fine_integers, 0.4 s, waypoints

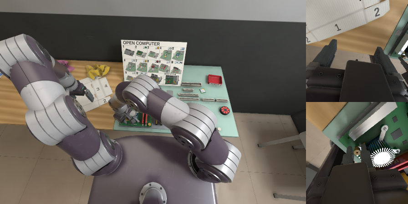R 296 186 44, 0 0 -100, 87 -49 0, 20. L 369 426 152, 1 0 -100, 0 -100 0, 94. Base. Camera 7 7 808, 48 2 -88, 5 -100 0
29611,18599,4405,27095,15871,-81,2048,36908,42557,15188,-31393,-2,-89,9400,0,0,0

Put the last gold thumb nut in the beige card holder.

29610,18684,4418,29813,9829,-114,48,36907,42560,15180,-31377,-2,-88,9400,-1,-5,-1
